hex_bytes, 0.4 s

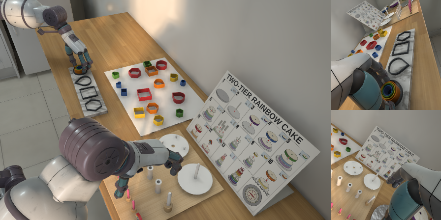R -14 583 352, 0 100 0, 84 0 54, 119, tips 21 -14 152, 30 130 154, 6 130 155. L -380 805 1107, 2 100 -2, -87 3 50, 45, tips 21 -25 153, 34 -92 155, 9 -88 154. Base. Camera 1711, 4 70 71, 100 -6 0

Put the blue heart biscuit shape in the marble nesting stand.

8008008008008008000008008008008008008008008008007FA7EA6BC8017FF78F80F7FE8408007F47CD8018007A680D800800800
